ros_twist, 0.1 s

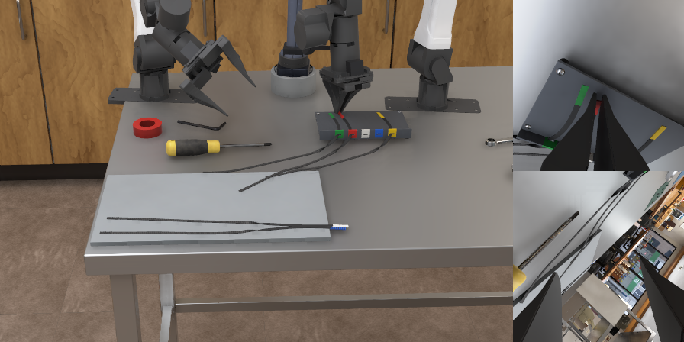R 253 -93 81, 46 75 -47, -42 65 63, 75. L 153 101 21, 15 9 -98, -48 88 1, 6. Camera 1754 105 754, -87 -9 -48, -10 99 -1

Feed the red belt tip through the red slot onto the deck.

right_twist: {linear: {x: 0.000, y: 0.000, z: 0.000}, angular: {x: 0.00, y: 0.00, z: 0.00}}
right_gripper: {position: 0.075}
left_twist: {linear: {x: 0.000, y: 0.000, z: 0.000}, angular: {x: 0.00, y: 0.00, z: 0.00}}
left_gripper: {position: 0.004}
